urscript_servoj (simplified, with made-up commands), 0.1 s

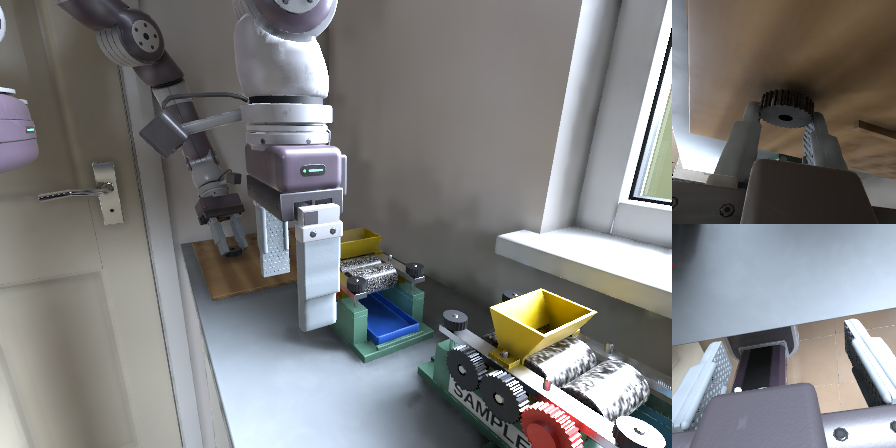R joints 4 38 9 124 3 9 -7, 376 -210 167, 0 1 -100, 0 -100 -1, 94. L joints 34 47 65 46 48 46 30, 413 280 35, 14 -55 -83, 96 27 -1, 36. Torso joints 880. Base. Camera 281 -470 304, 45 85 -28, 88 -47 0
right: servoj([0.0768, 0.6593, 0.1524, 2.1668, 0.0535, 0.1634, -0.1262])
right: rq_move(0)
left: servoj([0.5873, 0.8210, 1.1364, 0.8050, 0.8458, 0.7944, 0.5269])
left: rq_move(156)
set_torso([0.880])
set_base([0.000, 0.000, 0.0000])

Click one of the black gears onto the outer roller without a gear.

right: servoj([0.0780, 0.6596, 0.1525, 2.1664, 0.0547, 0.1633, -0.1286])
left: servoj([0.5315, 0.7277, 1.1668, 0.8686, 0.8119, 0.7372, 0.5494])
left: rq_move(183)
set_base([0.000, 0.000, 0.0002])
